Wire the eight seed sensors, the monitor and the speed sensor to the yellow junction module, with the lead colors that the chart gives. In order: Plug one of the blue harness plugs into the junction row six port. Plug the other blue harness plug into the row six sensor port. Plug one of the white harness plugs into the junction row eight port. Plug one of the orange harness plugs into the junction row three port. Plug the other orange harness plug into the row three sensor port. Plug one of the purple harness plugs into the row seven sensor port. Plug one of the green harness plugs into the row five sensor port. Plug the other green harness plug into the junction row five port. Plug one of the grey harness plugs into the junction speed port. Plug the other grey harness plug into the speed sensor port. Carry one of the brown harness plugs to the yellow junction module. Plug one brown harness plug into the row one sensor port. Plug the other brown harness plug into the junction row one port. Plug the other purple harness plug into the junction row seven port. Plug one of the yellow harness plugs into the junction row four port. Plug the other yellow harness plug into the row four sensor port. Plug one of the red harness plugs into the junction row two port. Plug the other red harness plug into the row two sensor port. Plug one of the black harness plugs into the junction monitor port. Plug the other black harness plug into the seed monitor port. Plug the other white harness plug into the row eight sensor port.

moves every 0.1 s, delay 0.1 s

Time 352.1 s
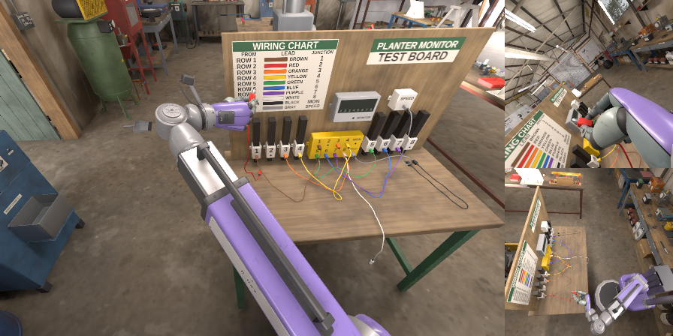C542 R501568402535514593594502465000t516541621i515564622m507533570r492528564l483531556e473576348

R501457482508501497500
R501470489506500498500
R501485495504500498500
hold
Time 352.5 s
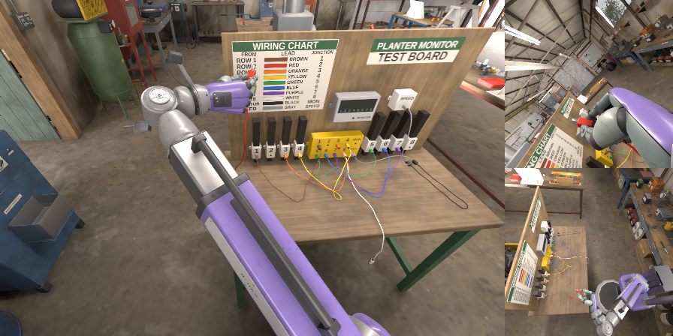C542 R501551395535503593593502464000t516541621i515564622m507533570r492528564l483531556e472565341

hold
hold
hold
hold
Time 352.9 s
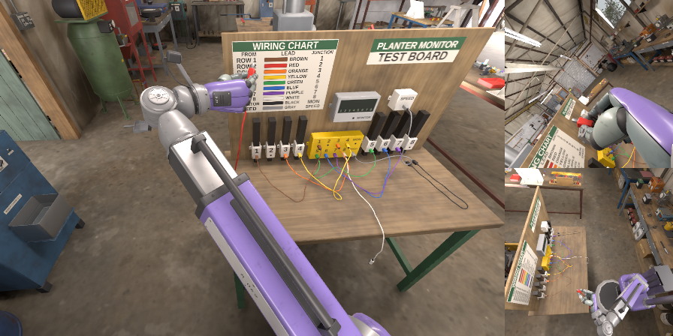C542 R501551395536502593593502464000t516541621i515564622m507533570r492528564l483531556e472565341

R503500500
hold
hold
hold
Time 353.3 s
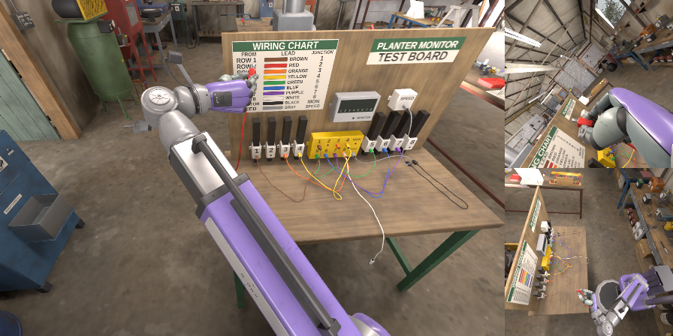C542 R501552395536502593593502464000t516541621i515564622m507533570r492528564l483531556e472565341

hold
hold
hold
hold
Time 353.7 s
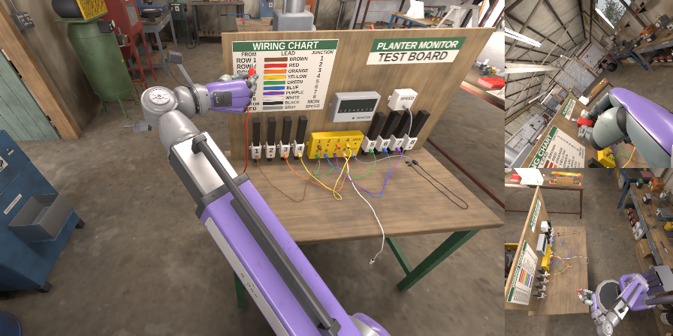C542 R501552395536502593593502464000t516541621i515564622m507533570r492528564l483531556e472565341

hold
hold
hold
hold
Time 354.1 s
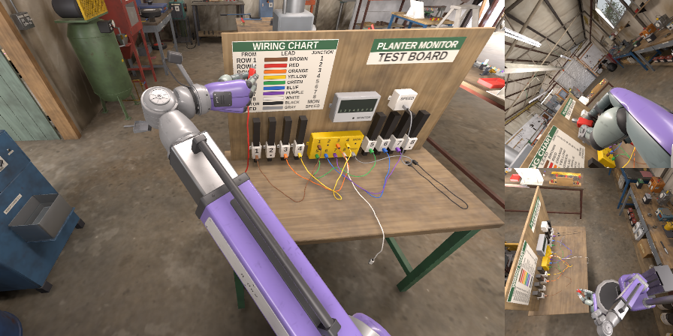C542 R501552395536502593593502464000t516541621i515564622m507533570r492528564l483531556e472565341

hold
hold
hold
Rt505532481i507464485
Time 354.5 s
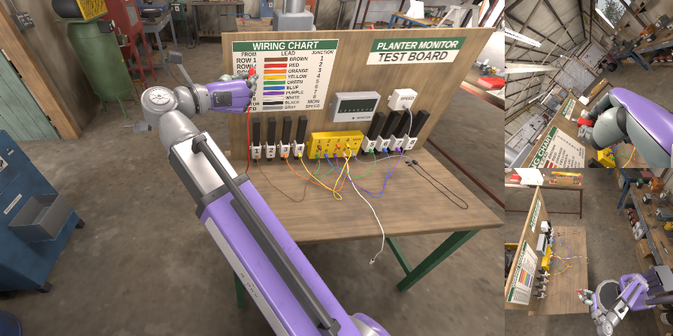C542 R501552395536502593593502464000t516541621i515564622m507533570r492528564l483531556e472565341

hold
hold
hold
hold
